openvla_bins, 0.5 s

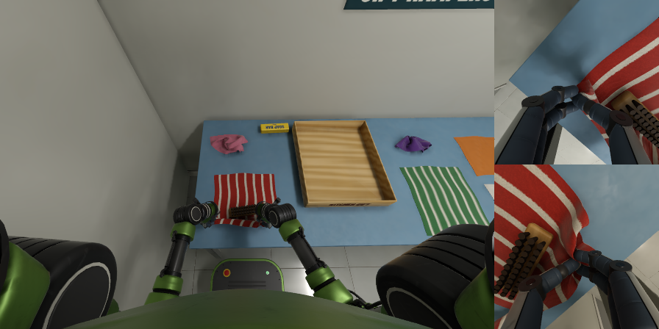R 77 253 932, 3 52 85, 74 56 -37, 0, tips 0 -6 142, 12 6 144, -12 5 144. L -162 253 933, -3 52 85, 71 -58 39, 0, tips 0 3 141, 12 -6 145, -12 -2 143. Base. Head 0 60. Camera 998, 0 -50 -87

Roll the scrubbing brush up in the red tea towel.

130 118 129 116 127 128 0 128 128 128 128 128 128 128 128 128 128 118 128 116 127 129 0 128 128 128 128 128 128 128 128 128 128 128 128 128 128
